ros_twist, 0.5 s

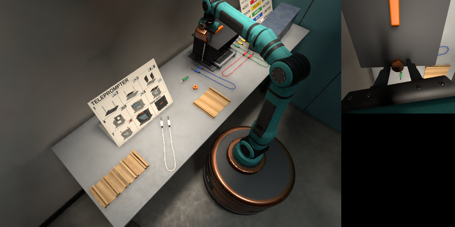R 614 -302 210, 0 0 -100, -100 0 0, 44. Base. Camera 216 742 1058, 29 -46 -84, -85 -53 0

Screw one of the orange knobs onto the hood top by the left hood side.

twist: {linear: {x: 0.000, y: 0.001, z: 0.000}, angular: {x: 0.00, y: 0.00, z: 0.05}}
gripper: {position: 0.022}
cmd_vel: {linear: {x: 0.000, y: 0.000}, angular: {z: 0.000}}
